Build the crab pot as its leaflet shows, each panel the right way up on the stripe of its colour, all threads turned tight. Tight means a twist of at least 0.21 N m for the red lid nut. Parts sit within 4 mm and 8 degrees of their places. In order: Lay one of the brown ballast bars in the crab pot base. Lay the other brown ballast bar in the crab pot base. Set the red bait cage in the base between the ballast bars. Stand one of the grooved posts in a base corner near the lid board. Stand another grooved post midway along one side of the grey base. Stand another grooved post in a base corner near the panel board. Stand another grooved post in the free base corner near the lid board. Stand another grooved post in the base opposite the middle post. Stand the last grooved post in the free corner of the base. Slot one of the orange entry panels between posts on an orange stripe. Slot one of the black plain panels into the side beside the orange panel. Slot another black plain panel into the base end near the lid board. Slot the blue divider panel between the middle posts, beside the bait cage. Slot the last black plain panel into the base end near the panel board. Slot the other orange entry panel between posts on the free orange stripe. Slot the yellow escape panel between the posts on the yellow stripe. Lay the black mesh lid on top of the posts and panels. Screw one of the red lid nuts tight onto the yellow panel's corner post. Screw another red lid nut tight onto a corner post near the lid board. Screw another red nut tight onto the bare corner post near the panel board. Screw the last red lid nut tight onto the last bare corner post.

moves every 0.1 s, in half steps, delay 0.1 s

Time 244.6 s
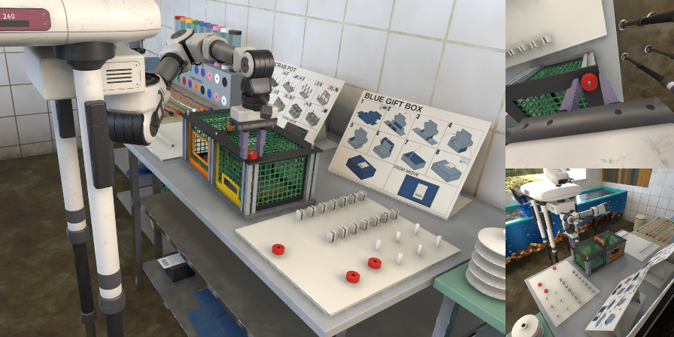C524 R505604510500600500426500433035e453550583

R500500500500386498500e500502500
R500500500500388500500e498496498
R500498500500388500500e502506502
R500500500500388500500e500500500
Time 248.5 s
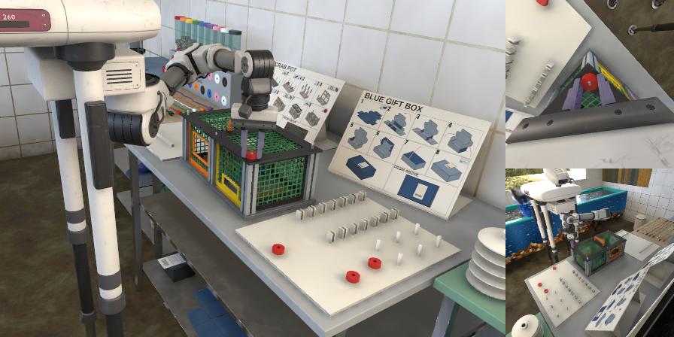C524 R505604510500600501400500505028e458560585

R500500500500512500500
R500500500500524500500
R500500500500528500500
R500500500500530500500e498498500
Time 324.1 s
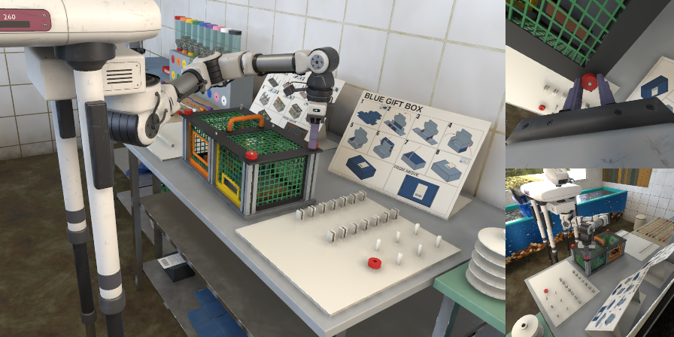C524 R548604536500600500530500595028e472565581

hold
R500500498500492500500
R500502498500452500500
R500500500500412500500
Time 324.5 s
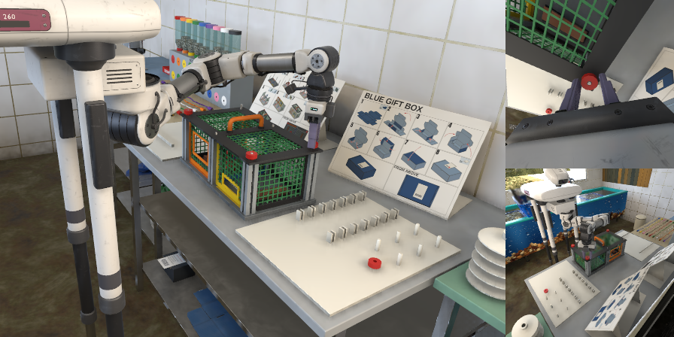C524 R548604536500600500520500598035e472564581

R500500500500390500500
R500500500500386500500
R500500500500386500500
R498500500500386500500
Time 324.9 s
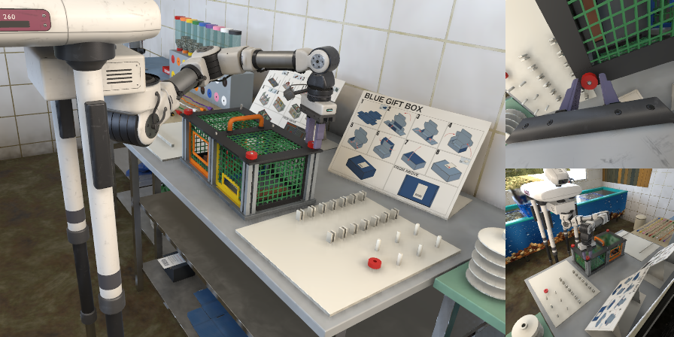C524 R548604536500600501443499582035e471559580

R500500500500384498500
R500500500500384498500
R500500500500386498500
R500498500498386500500
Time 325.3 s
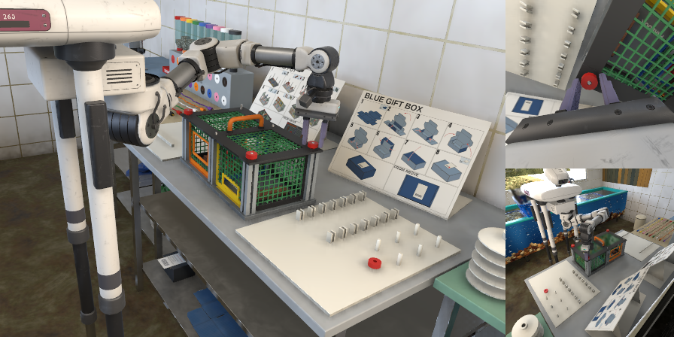C524 R548604536501600501401500513035e469553579

R500500500498386500500e498490498
R500500500500386498500e498496500
R500500500500386500500e500504502
R500500500500386500500e500502500
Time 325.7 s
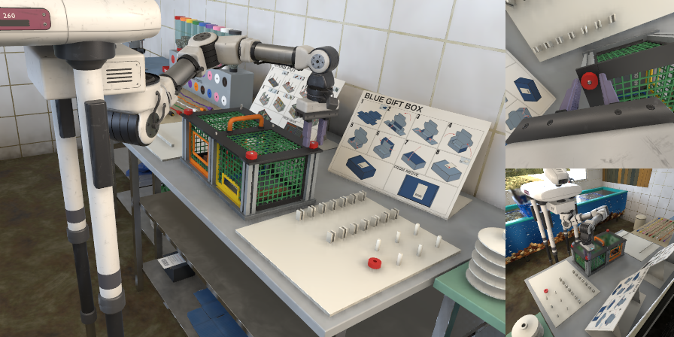C524 R548603536500600500431500428035e468551578

R500500500500386500500
R500500500500386500500e500502500
R500498500500384498500e500504502
R500500500500384498500e500506502
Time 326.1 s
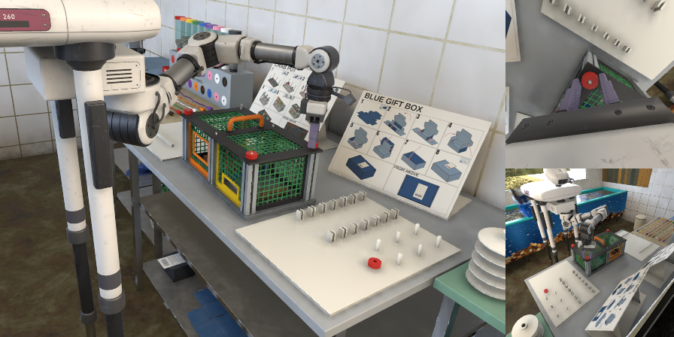C524 R548603536500600500496500400035e468551578

R500500500500386500500e500504502
R500500500500386500500
R500500500500386500500e500498500
R498500500500392500486e500502500
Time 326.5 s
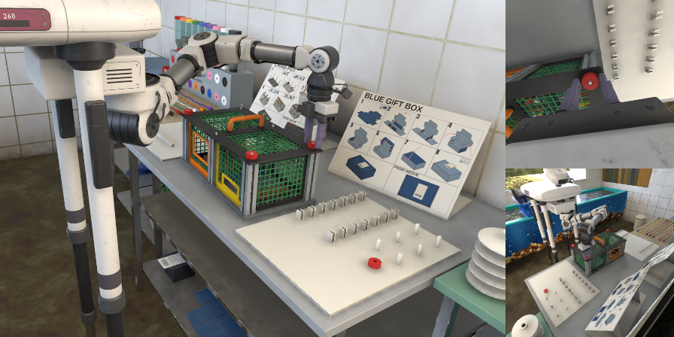C524 R548603536500600500571500430035e468551578

R500500500500432500500
R502500500500474500500
hold
hold
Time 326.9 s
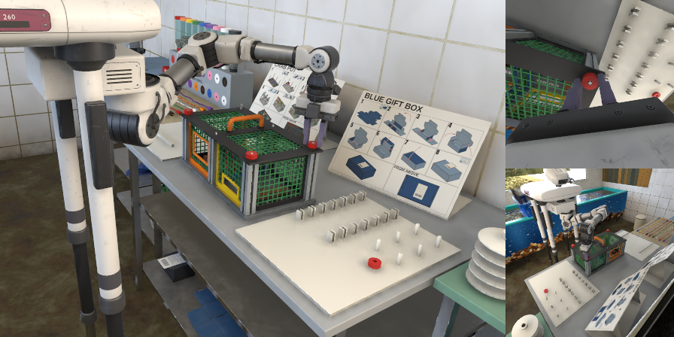C524 R548603535500600500589500455028e468551578

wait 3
R498500500500500500490
R498500500500506500500
R498500500500544500500
R498500500500584500500
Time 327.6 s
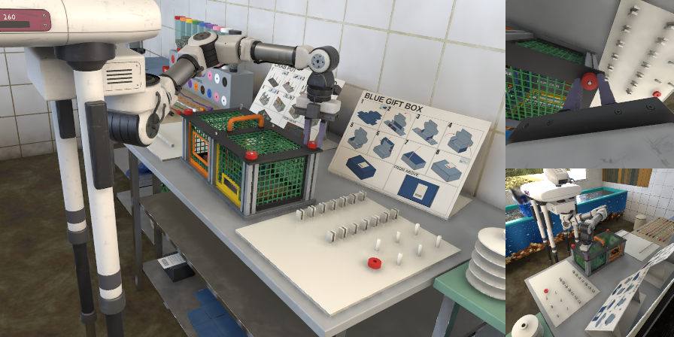C524 R548603535500600500583500444028e469551578

R498500500500604500500
R498500500500608500500
R498500500500608502500
R498500500500606502500
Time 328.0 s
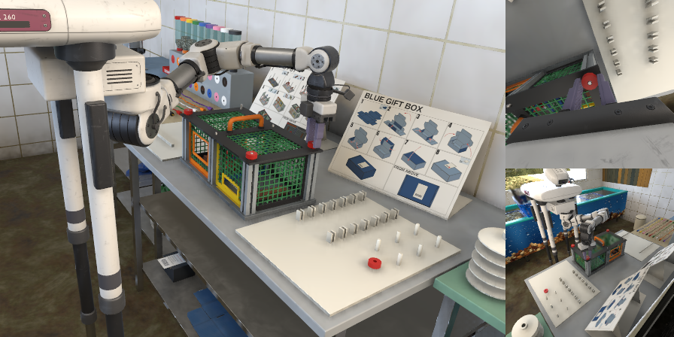C524 R548603535501600500522500402028e470557580

R498500502500590500500
R498500502500572500500
R498500502500562500500
R498500502502560500500
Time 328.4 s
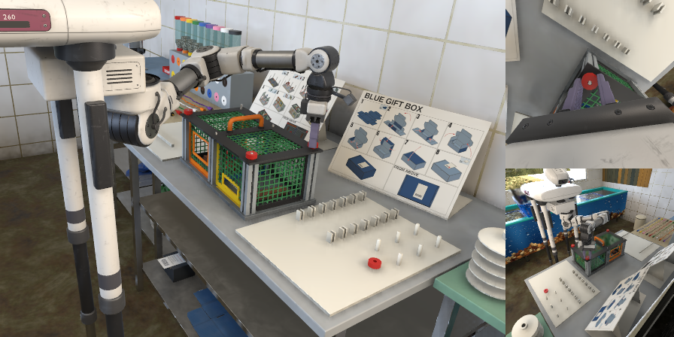C524 R548603535501600500467500406028e471561580

R498500502502560500500e498490498
R498500502502560502500
R498500502502558502500
R498500502500560500500
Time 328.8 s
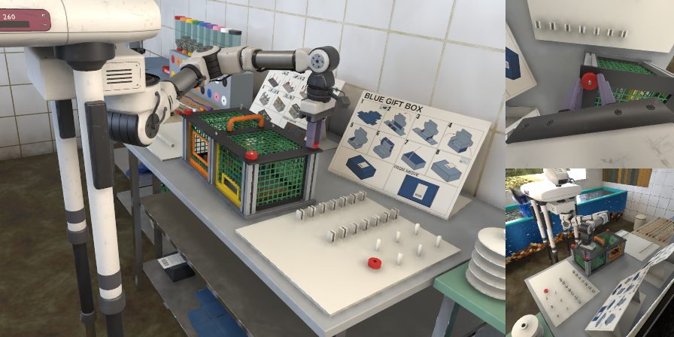C524 R548603535500600500431500428028e471561580

R498500502500560500500
R498500502500560500500e502502500
R498500502502560500500e496478496
R498500502502558500500
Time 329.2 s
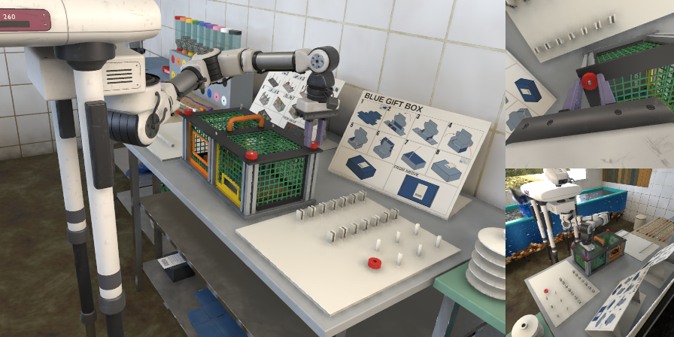C524 R548603535501600500407501463028e471561580

R498500502502544500500
R500500500500482500500
hold
hold
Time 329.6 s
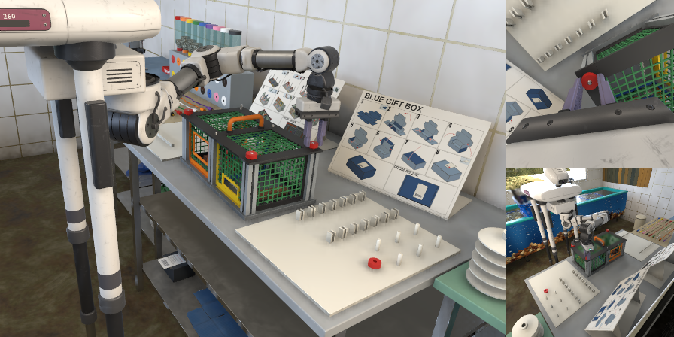C524 R548603535501600500406501465027e471560580

hold
hold
R500500500500514500500
R500500500500528500500
R500500500500536500500
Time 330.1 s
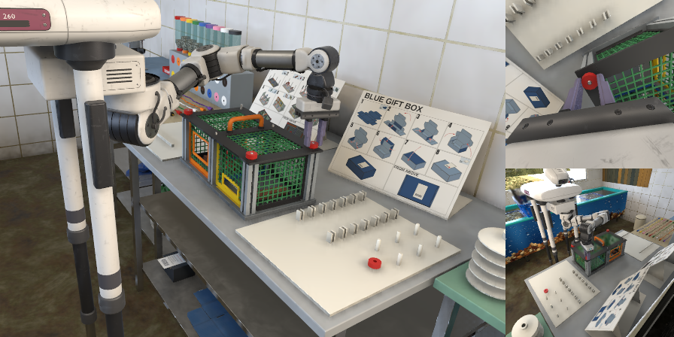C524 R548603535501600500404501473027e471560580

R500500500500538500500
R500500500500538500500
R500500500500536500500
R500500500500524500500
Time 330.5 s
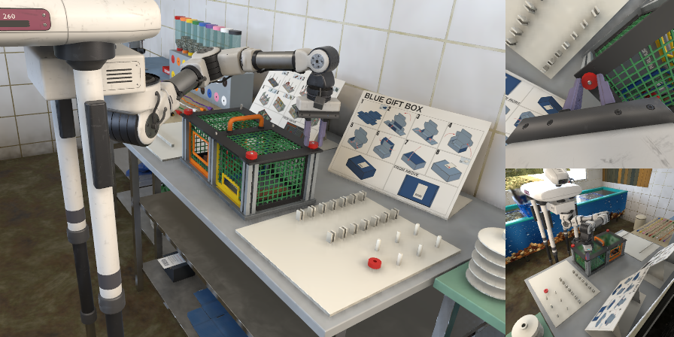C524 R548603535501600500400501499027e471562581

R500500500500512500500
hold
hold
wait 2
R500502498
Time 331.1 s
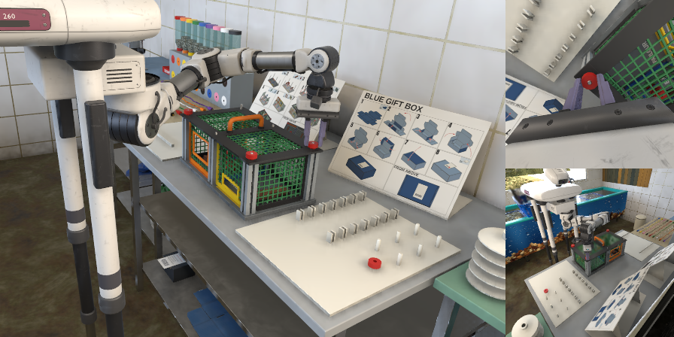C524 R548603535501600500400501501027e471562581

hold
hold
R500500500500500500500
hold
hold
hold
R500500500500500500519
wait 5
